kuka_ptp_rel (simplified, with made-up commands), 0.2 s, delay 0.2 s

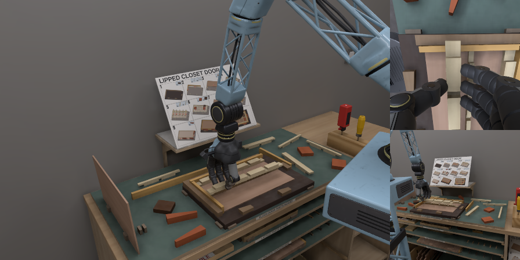R joints -9 42 -6 123 13 12 10, 603 30 969, 5 -2 -100, 95 -31 6, 18, tips 0 -23 176, 30 16 178, 0 18 178, -30 20 178. Torso joints 699. Base. Camera -25 807 1610, 64 -65 -40, -72 -69 -5

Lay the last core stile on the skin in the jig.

PTP_REL {A1 1.61, A2 2.02, A3 1.42, A4 1.26, A5 -0.01, A6 -3.45, A7 -0.59}
GRIP(3.5)
